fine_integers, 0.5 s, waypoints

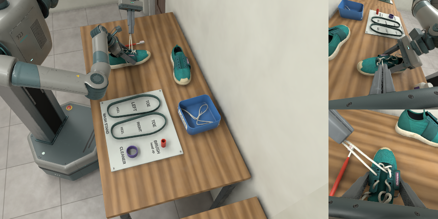R 463 295 36, 47 33 -82, 57 -82 0, 79. L 447 377 156, 19 -72 -67, -78 -53 34, 2. Base. Camera 919 -734 1114, -13 55 -83, 97 25 1
46251,29504,3574,-27039,-8500,-8532,7925,44671,37691,15574,22027,-9669,6663,160,0,0,0

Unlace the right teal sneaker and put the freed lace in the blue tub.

46475,29143,3285,-27161,-8398,-8529,7035,44770,37304,15174,22039,-9759,6589,0,7,10,0
